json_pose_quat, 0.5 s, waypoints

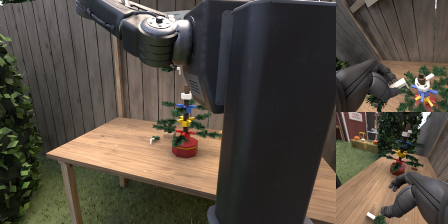R 362 -381 219, -44 27 -86, 51 86 0, 45, tips 12 10 105, 20 68 105, 6 68 105, -9 34 55, -18 33 50. L 482 79 489, 8 -28 -96, -97 -26 0, 7, tips 12 -26 104, 20 -45 105, 5 -45 106, -9 -36 47, -18 -35 42. Base. Camera -407 271 541, 94 -17 -29, -18 -98 0
{"right": {"position": [0.362, -0.381, 0.219], "rotation": [0.258, -0.257, -0.929, -0.072], "gripper": 0.045, "thumb": [0.012, 0.010, 0.105], "index": [0.020, 0.068, 0.105], "middle": [0.006, 0.068, 0.105], "ring": [-0.009, 0.034, 0.055], "little": [-0.018, 0.033, 0.050]}, "left": {"position": [0.482, 0.079, 0.489], "rotation": [0.088, 0.784, -0.603, 0.118], "gripper": 0.007, "thumb": [0.012, -0.026, 0.104], "index": [0.020, -0.045, 0.105], "middle": [0.005, -0.045, 0.106], "ring": [-0.009, -0.036, 0.047], "little": [-0.018, -0.035, 0.042]}, "base": [0.000, 0.000, 0.000]}

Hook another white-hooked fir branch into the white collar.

{"right": {"position": [0.362, -0.381, 0.121], "rotation": [0.257, -0.257, -0.929, -0.072], "thumb": [0.013, 0.010, 0.104], "ring": [-0.009, 0.034, 0.054], "little": [-0.017, 0.033, 0.049]}, "left": {"position": [0.482, 0.079, 0.391], "gripper": 0.000, "thumb": [0.014, -0.042, 0.099], "index": [0.018, -0.039, 0.103], "middle": [0.005, -0.038, 0.102], "ring": [-0.009, -0.036, 0.046]}}
